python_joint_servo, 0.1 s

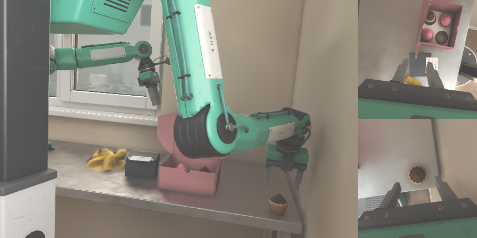R joints -8 15 21 95 27 -76 -32, 457 -467 881, 33 8 -94, 21 -98 -1, 76. L joints 44 23 -53 91 57 -84 -29, 606 54 1068, 7 -34 -94, -98 -20 0, 40. Torso joints 907. Base. Camera -540 -558 1187, 91 40 -14, 41 -91 7
right.servo_j([-0.133, 0.254, 0.364, 1.651, 0.471, -1.319, -0.559])
right.gripper.move(0.076)
left.servo_j([0.765, 0.400, -0.927, 1.584, 0.995, -1.463, -0.503])
left.gripper.move(0.040)
torso.move(0.907)
base.move(0.000, 0.000, 0.000)

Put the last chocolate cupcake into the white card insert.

right.servo_j([-0.123, 0.249, 0.353, 1.608, 0.465, -1.285, -0.569])
